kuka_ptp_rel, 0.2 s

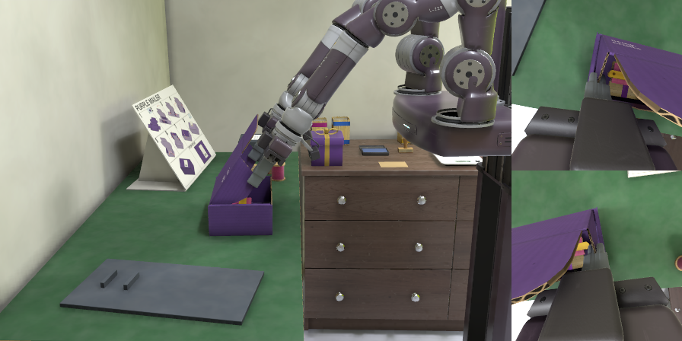R joints -15 -3 96 50 -72 10 86, 522 -104 145, 59 -2 -81, -4 -100 -1, 2. L joints -14 -2 94 52 -78 8 91, 519 108 140, 58 0 -82, 2 -100 1, 2. Torso joints 778. Base. Camera 495 1422 561, 2 -96 -29, -100 -1 -2

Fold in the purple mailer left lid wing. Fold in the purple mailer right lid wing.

R: PTP_REL {A1 -0.10, A2 0.97, A3 -0.88, A4 1.93, A5 -17.07, A6 -0.41, A7 16.57}
R: GRIP(0.0)
L: PTP_REL {A1 0.23, A2 0.68, A3 -0.02, A4 1.36, A5 -24.48, A6 -0.25, A7 23.76}
L: GRIP(0.0)
SET_torso({t1 1.6})
